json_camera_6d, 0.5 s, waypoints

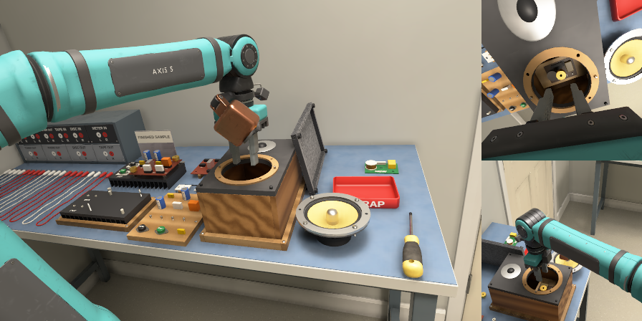R 10 -4 745, 11 93 34, 88 7 -47, 35. Camera 476, -15 -90 -42
{"arm": {"position": [0.010, -0.004, 0.745], "rotation": [0.458, -0.355, 0.815, 0.882, 0.068, -0.466], "gripper": 0.035}}

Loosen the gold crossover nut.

{"arm": {"position": [0.021, 0.063, 0.776], "rotation": [0.458, -0.355, 0.815, 0.882, 0.068, -0.466], "gripper": 0.035}}
